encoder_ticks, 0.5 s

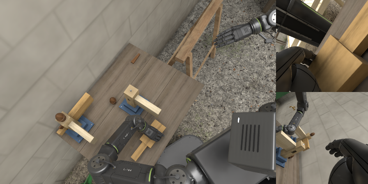R joints 45 89 -30 108 147 -64 -81, 433 -291 406, 37 41 -83, -3 90 43, 81, tips 12 -22 96, 17 101 97, 3 100 99, -11 101 95, -24 98 78. L joints 63 53 -104 107 -74 62 55, 307 161 16, 8 -25 -97, 95 31 -1, 81, tips 8 10 103, 17 -87 104, 0 -84 109, -17 -82 102, -26 -95 81. Torso joints 760. Base. Camera 169 267 1147, 34 -14 -93, -51 -86 -6
2558,3056,1706,3277,3725,1319,1124,81,12,-22,96,17,101,97,3,100,99,-11,101,95,-24,98,78,2764,2646,860,3260,1208,2757,2670,81,8,10,103,17,-87,104,0,-84,109,-17,-82,102,-26,-95,81,760,0,0,2048

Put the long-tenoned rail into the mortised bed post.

2557,3058,1706,3278,3727,1320,1122,81,12,-22,97,17,101,97,3,100,99,-11,101,95,-24,98,78,2824,2677,860,3410,1195,2756,2803,66,8,-23,107,18,-77,106,0,-76,110,-19,-64,103,-23,-96,80,761,0,0,2048
